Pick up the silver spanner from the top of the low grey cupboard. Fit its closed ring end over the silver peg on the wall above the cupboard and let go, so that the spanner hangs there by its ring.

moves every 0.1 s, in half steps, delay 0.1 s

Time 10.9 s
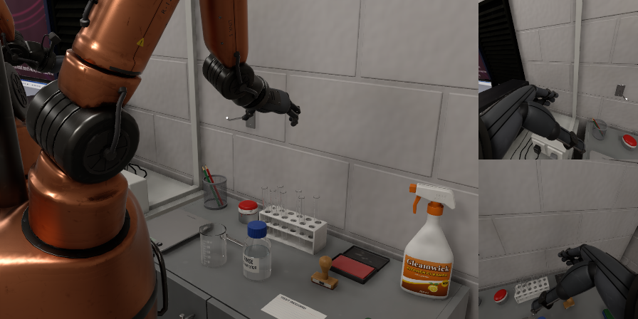C519 R515559483489567574599498516081t513490603i518589604m503590605r489590602e486471398 L396552561574566510502513401081t513510603i518411604m503411605r489410602e361470482

hold
Lm500501500
Li498500500m500516499r500509501
Li496500500m500537488r500536496
Li496500500m501547468r502554473
Li497500500m502536463r502545457
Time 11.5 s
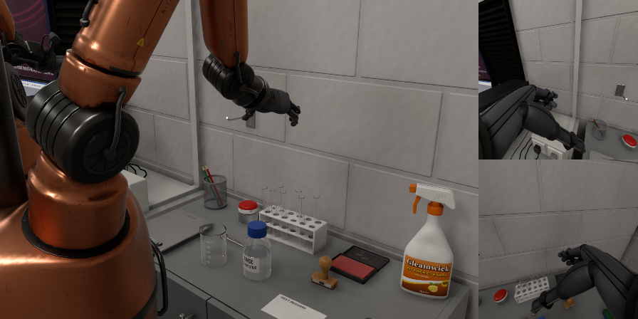C519 R515559483489567574599498516081t513490603i518589604m503590605r489590602e486471398 L396552561574566510502513401073t513510603i515411604m503437600r489433602e361470482

Lm501517472r502522462
Lr501504480
Lm500502494r500501493
Lt500499500i500501500m500500496r500499495
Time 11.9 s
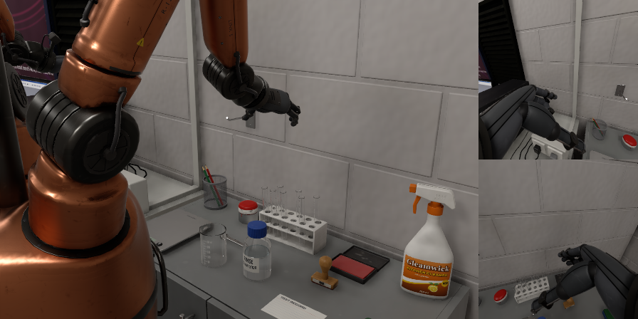C519 R515559483489567574599498516081t513490603i518589604m503590605r489590602e486471398 L396552561574566510502513401060t513510603i513411604m505464566r492467560e361470482

L512508496498504504500t500492501i499509500
L532520493496510510500t500488496i500513494
L554534490492516514500t500485490i500515488
L568546486489520518500t500487487i500511488
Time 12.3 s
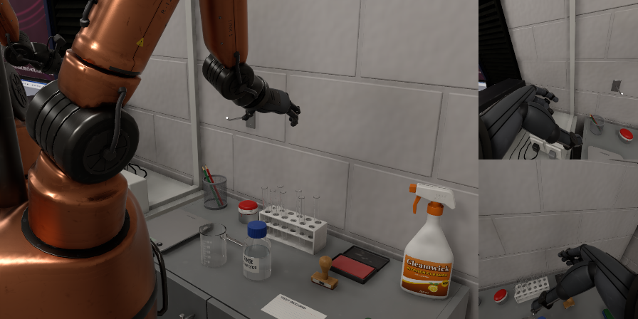C519 R515559483489567574599498516081t513490603i518589604m503590605r489590602e486471398 L400555560572570505496511401044t513501603i513424602m505463562r491466556e361470483

L579552484487524522500t500490490i500510493
L583554483487526524500t501489494i501510497
L583558483487528524500t501490498i501509499
L585560481487528524500t501494499
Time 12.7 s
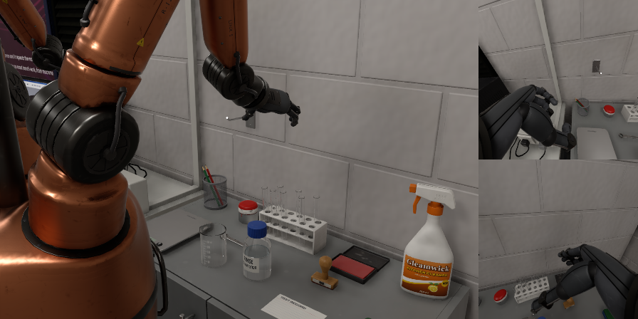C519 R515559483489567574599498516081t513490603i518589604m503590605r489590602e486471398 L417567556559580486477499403023t514486591i513437592m505463562r491466556e363473491

L587562481489528524500t500498500i500504500
L589564481489528524500i500502500
L589566481489528522500t500499500
L589566479491528522500t500497500
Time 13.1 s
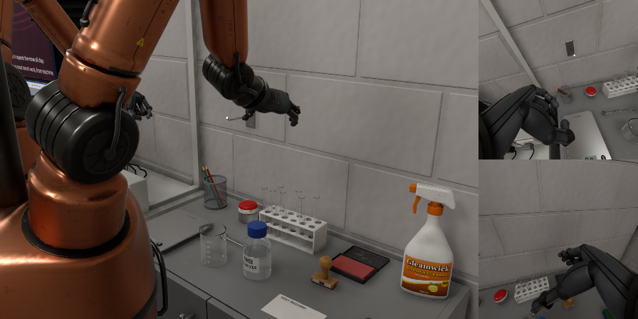C519 R514559483489567574599498516081t513490603i518589604m503590605r489590602e486471398 L434581551539586468458486410017t514482591i514442592m505464562r491466556e371480503

L587568479493526520500t500498499i501504499
L587570479493526518500t500498500i500501500
L585572477493526518500t500497499i500503499r500500499
L583572477495526516500t500499500i499499500r501500500
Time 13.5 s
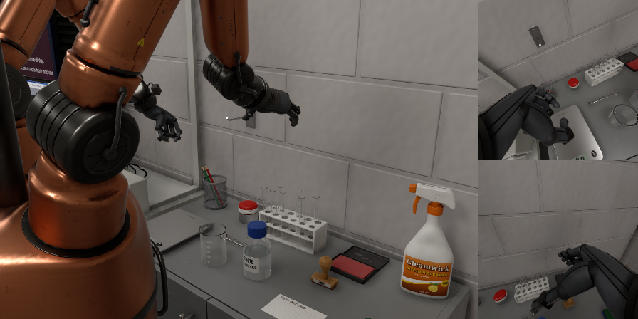C519 R515559483489567574599498516081t513490603i518589604m503590605r489590602e486471398 L452596546519588457444474421013t514480590i514444591m505464562r491466556e393488512

L581574479500522512500i500499500r501500500
L579576478500522510500r500500501
L575576478502520506500
L575578476504520504500
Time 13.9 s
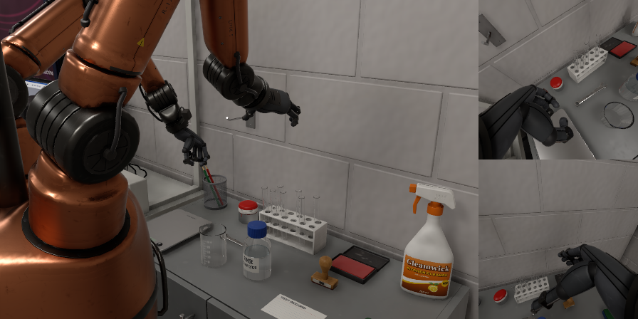C519 R515559483489567574599498516081t513490603i518589604m503590605r489590602e486471398 L469613541503589454434467433013t514479590i514443591m505464562r492466556e415501514

L571582478506518500500
L569586478506516496500
L563586480510512490500
L557588480513510484500
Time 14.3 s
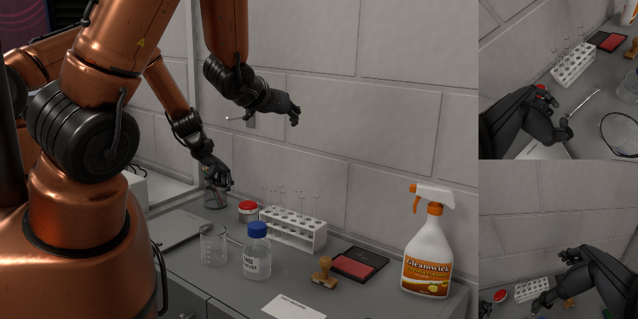C519 R515559483489567574599498516081t513490603i518589604m503590605r489590602e486471398 L484631537497590457425470441013t514479590i514443591m505464562r492466556e428518515

L549592482515508480500
L541596481517504475500
L528584487519500473500
L518564495517498473500
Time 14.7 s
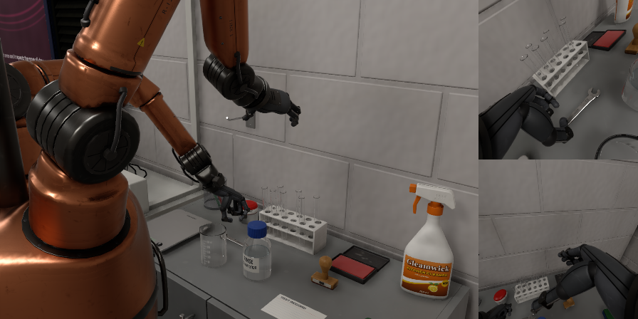C519 R515559483489567574599498516081t513490603i518589604m503590605r489590602e486471398 L495651532509594467419488443013t514479590i514443591m505464562r492466556e424542522

L512546496515498476500
L506532498511496482500
L502518500506496488500
hold
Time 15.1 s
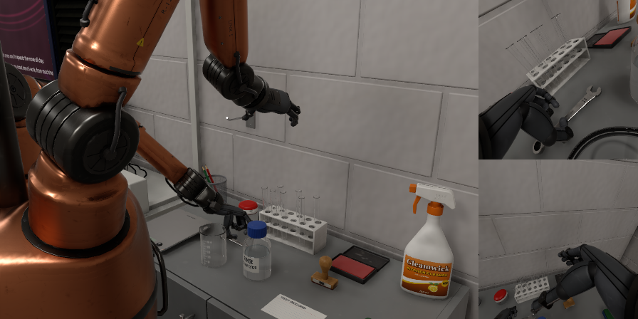C519 R515559483489567574599498516081t513490603i518589604m503590605r489590602e486471398 L498661531524594476419505441013t514479590i514443591m505464562r492466556e410566525

hold
hold
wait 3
L502502498
L504504498
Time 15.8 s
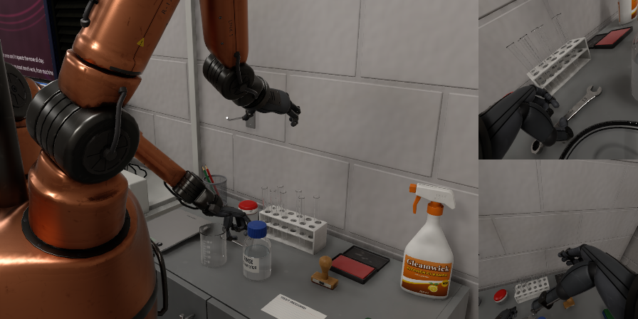C519 R515559483489567574599498516081t513490603i518589604m503590605r489590602e486471398 L498661531525594476420507441013t514479590i514443591m505464562r492466556e408569524

L506504496
L506506496
L506506496
L504506496500500498500
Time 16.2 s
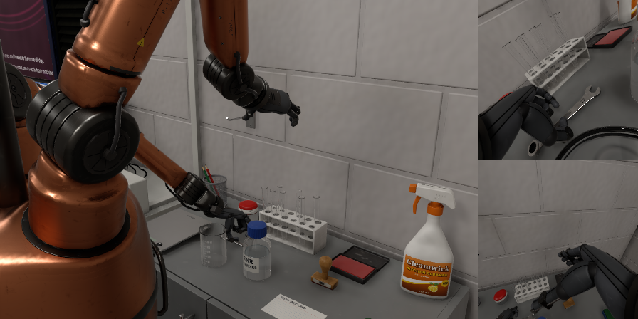C519 R515559483489567574599498516081t513490603i518589604m503590605r489590602e486471398 L499662531525594476420507441013t514479590i514443591m505464562r492466556e409570524

L504506496
L504506498
L504506498
L500510498
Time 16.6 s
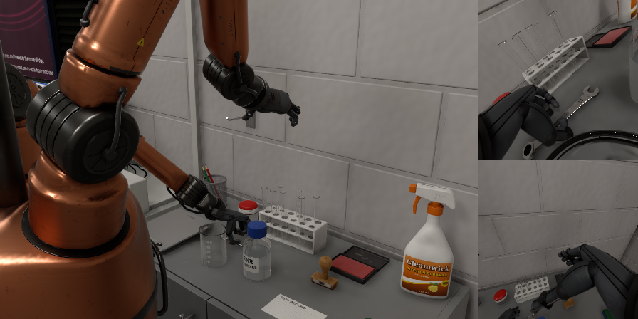C519 R515559483489567574599498516081t513490603i518589604m503590605r489590602e486471398 L500664530526594476420507441013t514479590i514443591m505464562r492466556e410572523

L500512498
L500510500
L500510500
L498512500
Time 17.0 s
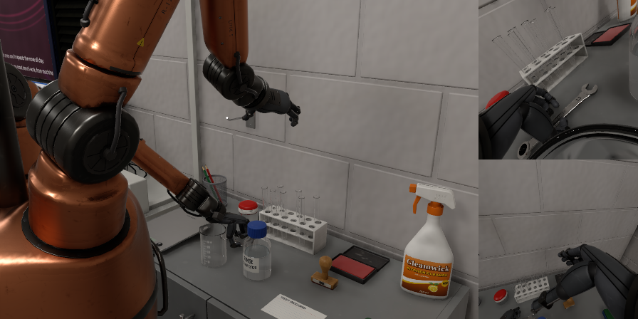C519 R515559483489567574599498516081t513490603i518589604m503590605r489590602e486471398 L500666530526594476420507441013t514479590i514443591m505464562r492466556e410574521

L498512500
L500500500
hold
Lt500501501
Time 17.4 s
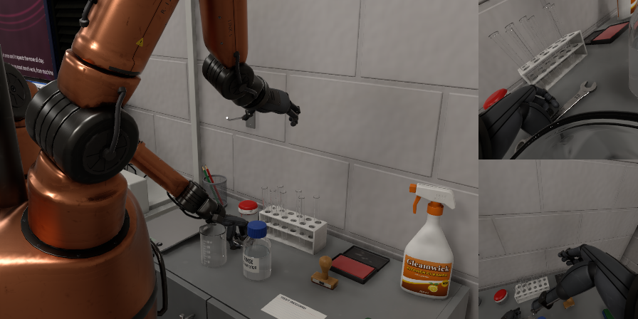C519 R514559483489567574599498516081t513490603i518589604m503590605r489590602e486471398 L500667530526594476420507441013t514478590i514443591m505464562r492466556e410576521

hold
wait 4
Lt500499501i500502500
Lt500496501i500504501
Li500504500
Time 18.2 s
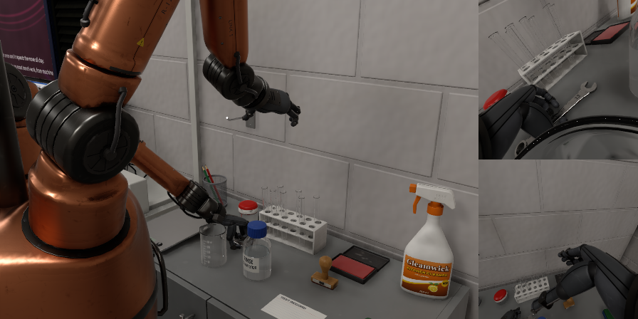C519 R515559483489567574599498516081t513490603i518589604m503590605r489590602e486471398 L500667530526594476420507441013t514478590i514443591m505464562r492466556e410575521

Lt500496500i501505500
Li501505500
Lt500498500i501505500
Lt500502500i500501500
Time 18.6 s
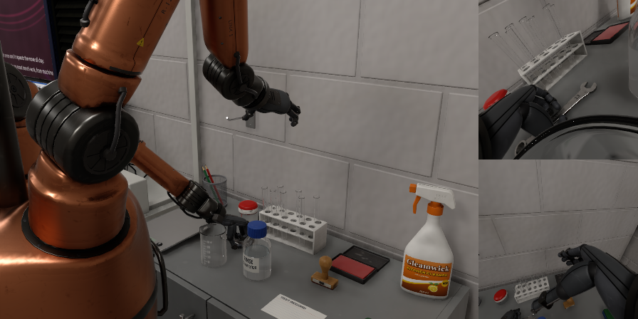C519 R515559483489567574599498516081t513490603i518589604m503590605r489590602e486471398 L500667530526594476420507441006t515474591i515448592m505464562r492466556e410575521

Lt500499499i500503498m500500499r500500498
L500502500m501500497
Lt500497499i500503499r500500497
Li501503499m500500497
L500502498m500500497r500500498
Lt500497499i501504499r500500498
Li500504499m500500497r500500498
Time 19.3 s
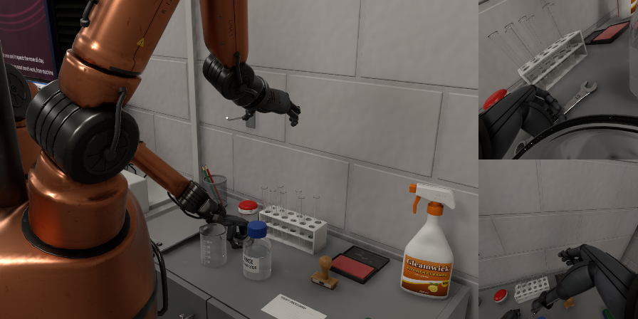C519 R515559483489567574599498516081t513490603i518589604m503590605r489590602e486471398 L500667530526594476420507441003t515473590i516451591m505464558r492466552e410576521

Lr500500498
Lm500499498r500499498
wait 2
L500498500m500500501
Lm500500502r500500501
L500496498m500501503
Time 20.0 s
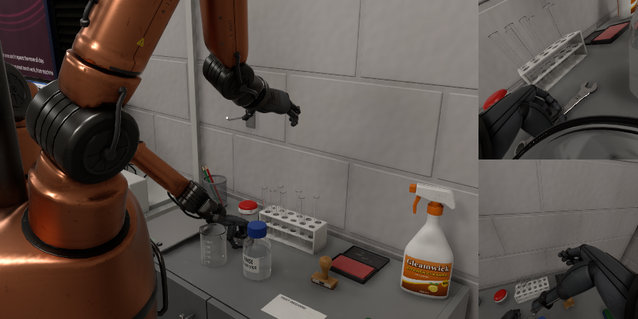C519 R515559483489567574599498516081t513490603i518589604m503590605r489590602e486471398 L500667530526594476420507441004t515473590i515451591m505463555r492465549e410576521

L500494498t500495498i501505498m500500502
L500492500t500494498m500500499r500500499
L500490500t500493498i501506497m500500498r500499498
L500484500m500500498
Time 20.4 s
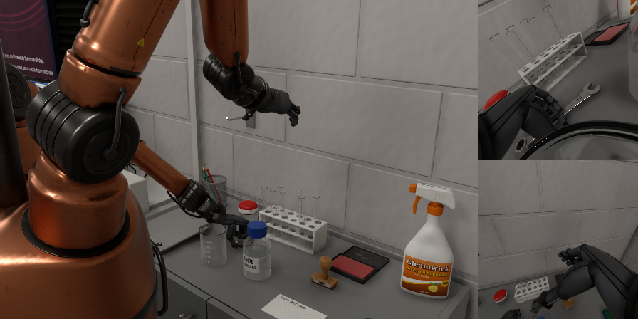C519 R515559483489567574599498516081t513490603i518589604m503590605r489590602e486471398 L500666530526594476420507441003t515473590i515452592m505463557r492465550e410575521

L500480500t501494498m500500498r500499498
L500474500
L498472498t501493497i502507496m500499498
L498482500t501492496i502508495r500500499
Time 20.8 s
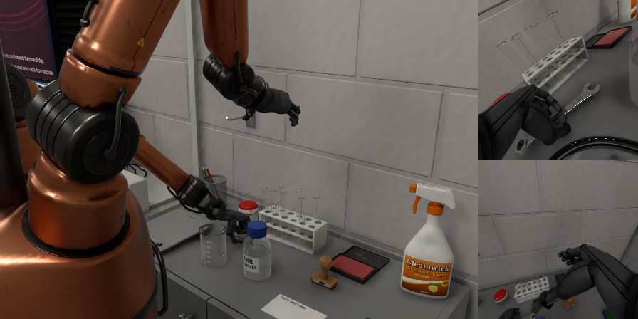C519 R515559483489567574599498516081t513490603i518589604m503590605r489590602e486471398 L500662530526594476420507441003t515473591i515451592m505463554r492464548e410571523

L500494500t501491496i502509495
hold
Lt501490495i501510494
L500494500502500500500
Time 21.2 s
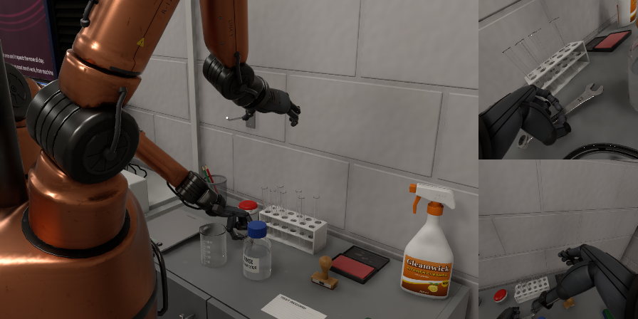C519 R515559483489567574599498516081t513490603i518589604m503590605r489590602e486471398 L500660530526594476420507441003t515473591i517452592m505462553r492464547e410569524

L496474502508506498500
L494450506512514498500i500509495
L490434512518520497500
L487428516522524497500
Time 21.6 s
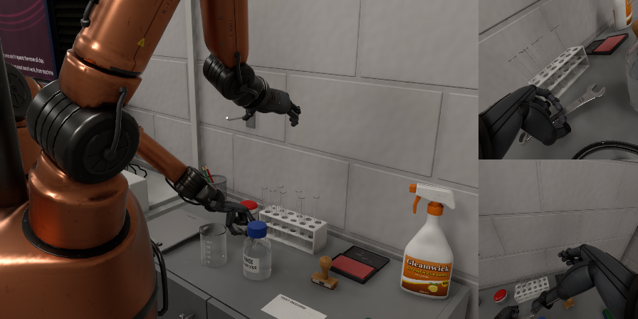C519 R515559483489567574599498516081t513490603i518589604m503590605r489590602e486471398 L500655531526595480417511445003t514473591i517452592m505462553r492464547e408565526

L485428520522524497500t502491496
L485430522524526497500
L485434524524526495500i501508495
L485438526524526495500
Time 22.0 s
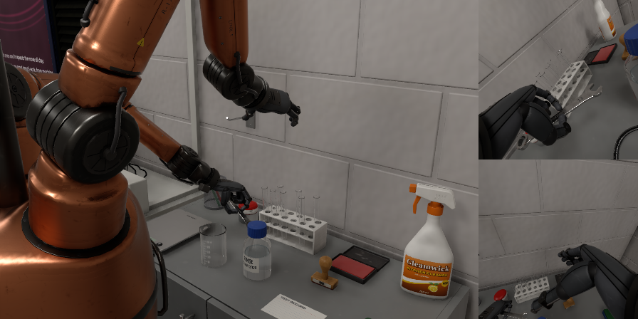C519 R515559483489567574599498516081t513490603i518589604m503590605r489590602e486471398 L497640535526596492409521464003t515473591i516452592m505462553r492464547e402553530

L485444528524526497500t502492496
L485448530524526497500
L485452528524528495500
L485454530524526495500i500508495
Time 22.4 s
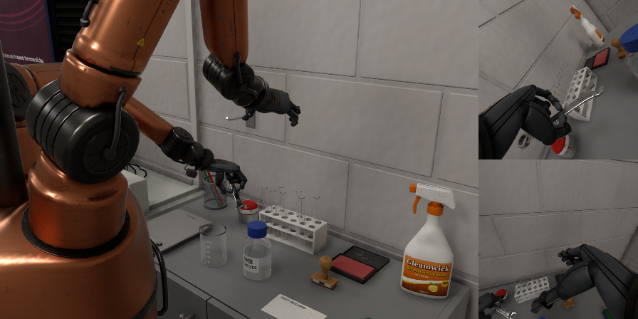C519 R515559483489567574599498516081t513490603i518589604m503590605r489590602e486471398 L494628542529596504405529487003t515473591i517452592m505462553r492464547e395545532

L483456533524526497500
L483458533526526497500
L485460534526526495500
L485462534524526495500
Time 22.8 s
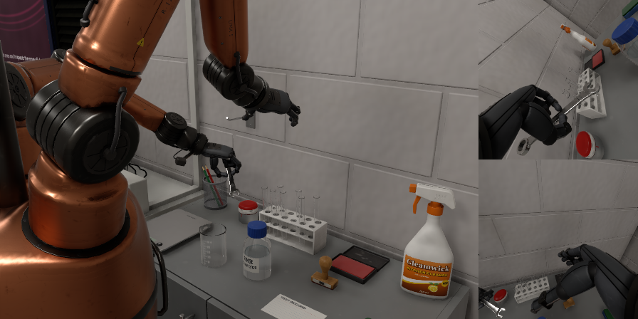C519 R515559483489567574599498516081t513490603i518589604m503590605r489590602e486471398 L491618549534593516406532511003t516473591i515452592m505462553r492464547e388543533

L483464535524526497500
L483466535524526497500
L483466535524526495500e478512499
L483468537524526495500e486508500
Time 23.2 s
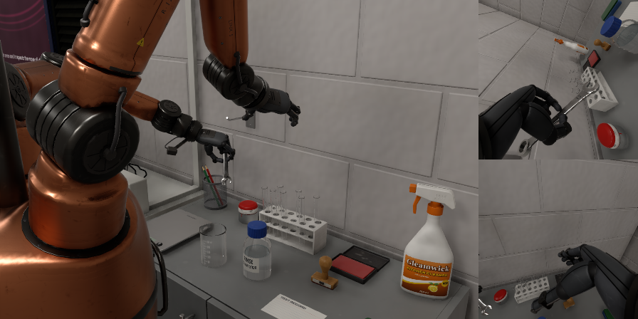C519 R515559483489567574599498516081t513490603i518589604m503590605r489590602e486471398 L488610557541588525412531535003t516473591i515452592m505462553r492464547e382544533

L483470537524526495500e490514500
L483472537524526497500
L483476535522522497500
L485478532518520497500
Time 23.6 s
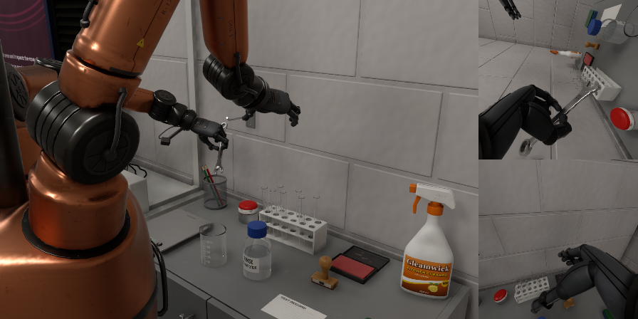C519 R515559483489567574599498516081t513490603i518589604m503590605r489590602e485471398 L485604565550581532422526557003t516473591i515452592m505462553r492464547e380547533

L489482524514516496500
L493486518512512498500
L496492510
hold
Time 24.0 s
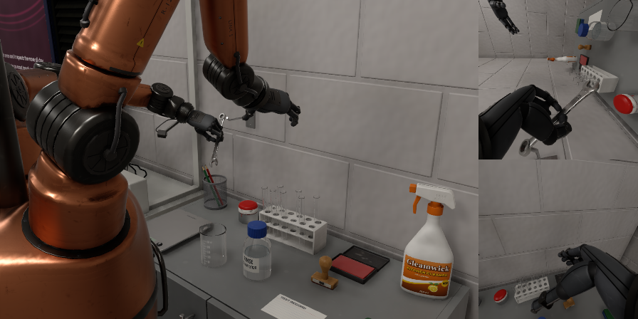C519 R515559483489567574599498516081t513490603i518589604m503590605r489590602e485471398 L482600571556576534430520569003t516473591i515452592m505462553r492464547e380549533

hold
L502502502504504498500
L504506506508508496500
L508508508510510496500
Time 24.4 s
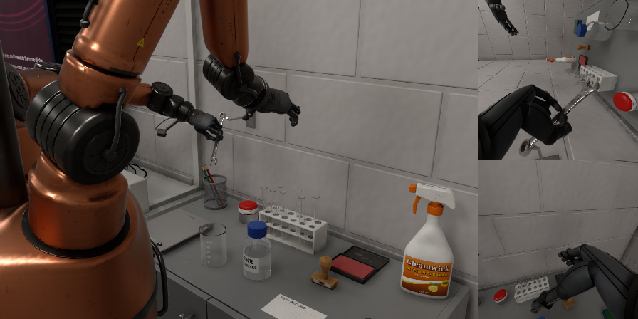C519 R515559483489567574599498516081t513490603i518589604m503590605r489590602e485471398 L482600572557575535432519571003t516473591i515452592m505462553r492464547e381549533

L508508508508510496500
L508508508506508496500
L508508508506506498500
L508506508
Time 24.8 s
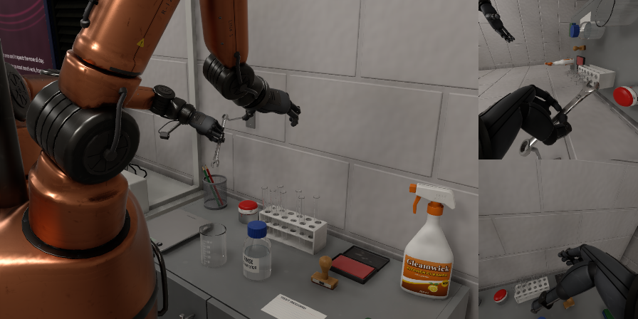C519 R515559483489567574599498516081t513490603i518589604m503590605r489590602e485471398 L484602574561571535437517576003t516473591i515452592m505462553r492464547e384553533

L506504506
L502502502
hold
hold
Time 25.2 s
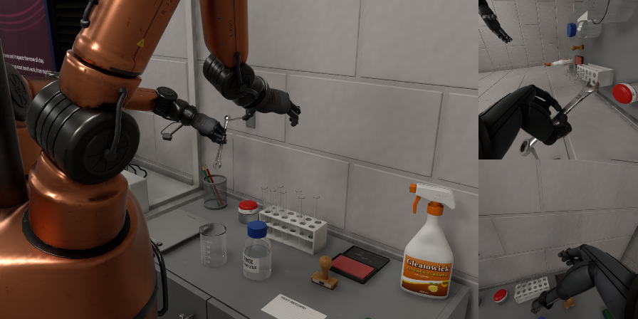C519 R515559483489567574599498516081t513490603i518589604m503590605r489590602e485471398 L485603575562570535438515577003t516473591i515452592m505462553r492464547e387554532

L500498500
hold
L504502502502500498500
L506508506506500496500
L508512512510500496500
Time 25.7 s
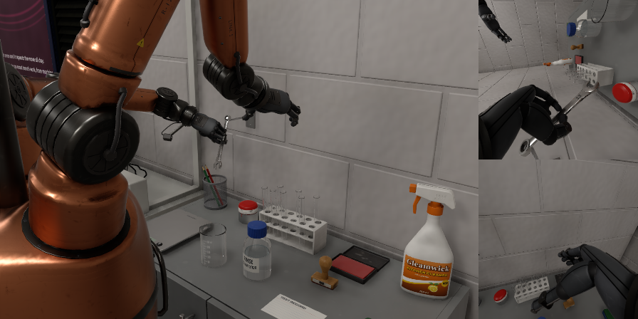C519 R515559483489567574599498516081t513490603i518589604m503590605r489590602e485471398 L486603576563569536439515578003t516473591i515452592m505462553r492464547e387555532

L507512516516500495500
L509512518522500493500
L511514520526498491500
L513512522528498489500t500492496
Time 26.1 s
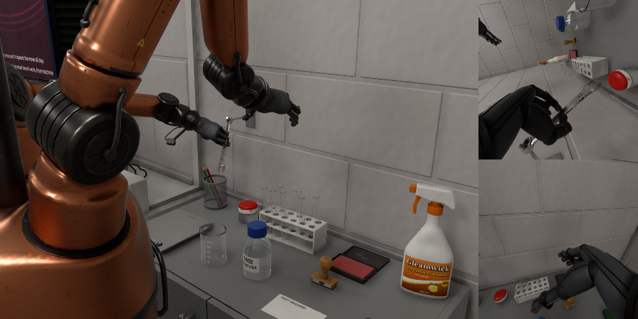C519 R515559483489567574599498516081t513490603i518589604m503590605r489590602e485471398 L488606580566561545439508579003t516473591i515452592m505462553r492464547e389559531

L513512524528498489500
L515508526526496491500t499493497
L517506525524496493500t499496499i501505497
L515504522520496495500t499498500
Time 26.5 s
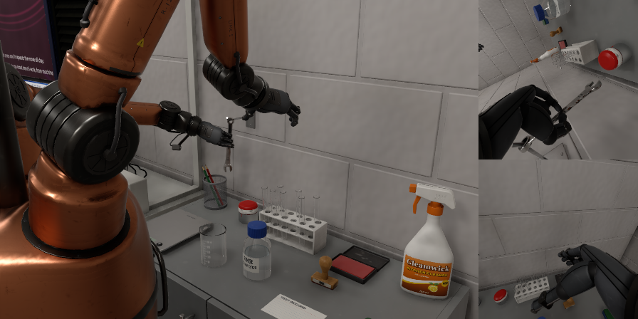C519 R515559483489567574599498516081t513490603i518589604m503590605r489590602e485471398 L491608585569545557438496578002t516472590i515452592m505462553r492464547e391564530

L515504518516498495500r500500501
L513504516512498494500t499497499m500500501
L510504514510498496500
hold
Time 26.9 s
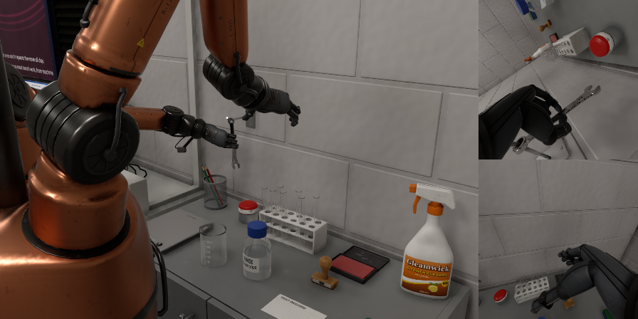C519 R515559483489567574599498516081t513490603i518589604m503590605r489590602e485471398 L494608590569536563436490576003t515473591i515452592m505462553r492464548e396568528

L502502502
hold
hold
L500500500t500496499i500502499
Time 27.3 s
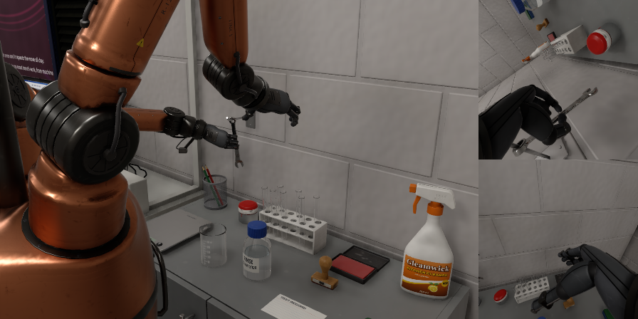C519 R515559483489567574599498516081t513490603i518589604m503590605r489590602e485471398 L495609590569534563436489576000t515471590i516455590m505462554r492464548e398569527

Lt500497499
Lt500499501i499496502m500501508r500502507
hold
Lr500502506
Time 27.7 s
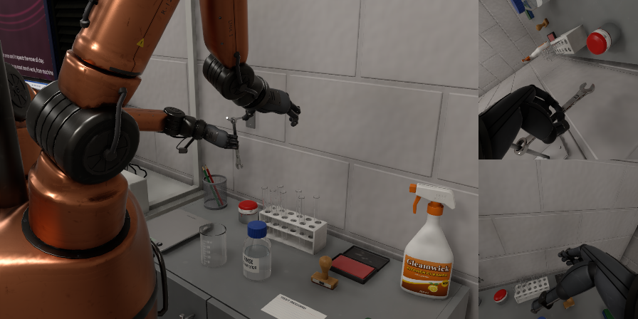C519 R515559483489567574599498516081t513490603i518589604m503590605r489590602e485471398 L495609590569534563436489576000t515468590i516454591m506463558r492465551e398569527

Li500499501r500500503
L498498498t500504500i499495500m500500501
L488498490
L477498479t500507500i499493500
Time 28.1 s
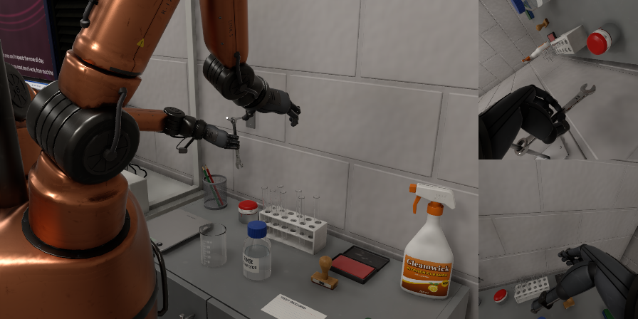C519 R515559483489567574599498516081t513490603i518589604m503590605r489590602e485471398 L495609590569535563436489576001t515470590i515450591m506463562r492466556e398569527

L461498469498500502500t499515500i498484500
L445496462496500504500t498518502i498482501
L427492460492500508500t498513502
L417490459488500510500t499509501
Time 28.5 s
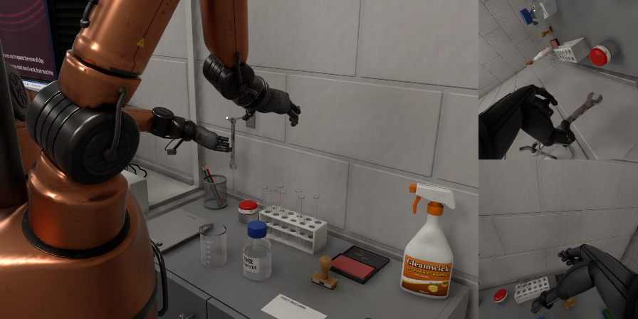C519 R515559483489567574599498516081t513490603i518589604m503590605r489590602e486471398 L485608583568537563436490576025t514486592i513433592m506463562r492466556e383567529

L415490465486500512500
L421490471486500512500
L435490482488502512500
L452494488490502510500
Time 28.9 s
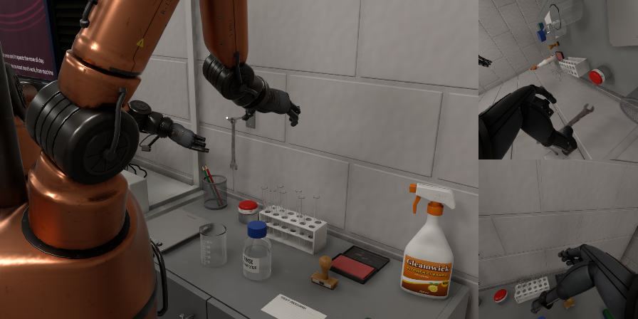C519 R515559483489567574599498516081t513490603i518589604m503590605r489590602e485471398 L467607576564549559436492576033t513492592i513430592m506463562r492466556e364558529

L476496495
L492498498
hold
L500498500
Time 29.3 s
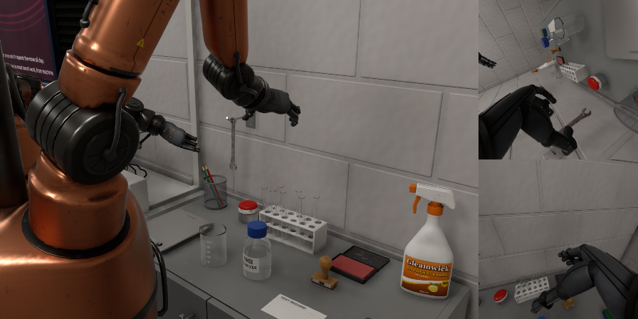C519 R515559483489567574599498516081t513490603i518589604m503590605r489590602e486471398 L463606575563553557437492577033t513492592i513430592m506463562r492466556e359554529

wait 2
L502498500
hold
L500498500
hold
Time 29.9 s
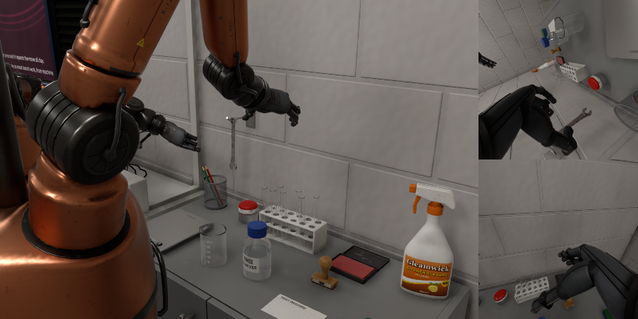C519 R515559483489567574599498516081t513490603i518589604m503590605r489590602e485471398 L463606575563553557437492577033t513492592i513430592m506463562r492466556e360554529

hold
hold
hold
hold
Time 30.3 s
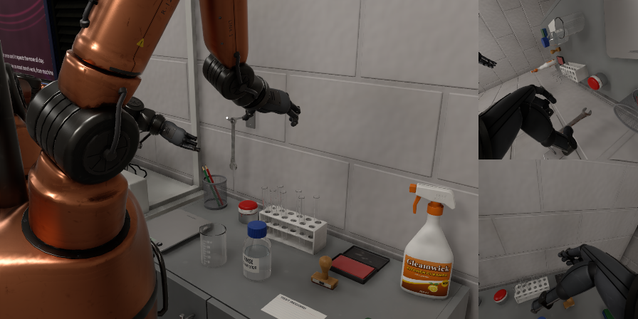C519 R515559483489567574599498516081t513490603i518589604m503590605r489590602e485471398 L463606575563553557437492577033t513492592i513430592m506463562r492466556e360553529

hold
